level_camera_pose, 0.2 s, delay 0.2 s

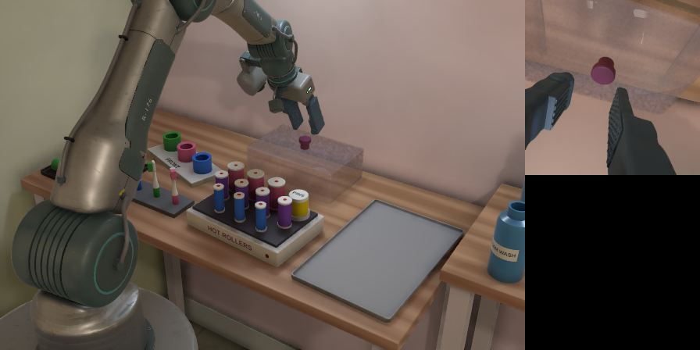R 74 644 1337, 26 90 34, -79 0 61, 40. Base. Camera 780, -1 51 86, 100 2 0
R518661584526590534421500561040 B500500500

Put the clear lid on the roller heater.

R518667584
